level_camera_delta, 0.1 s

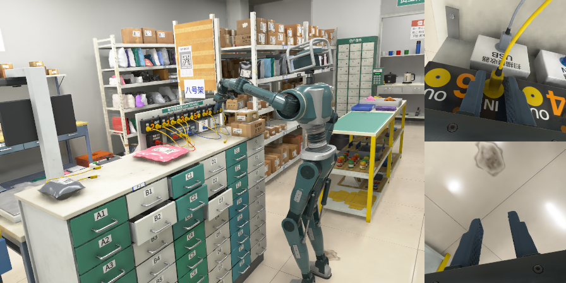R 768 931 2250, 1 100 0, -91 1 -41, 34. L 14 324 2237, -32 92 23, -59 0 -81, 26. Base. Camera 1515, -1 24 97, 100 6 0

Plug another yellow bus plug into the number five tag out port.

L503494497
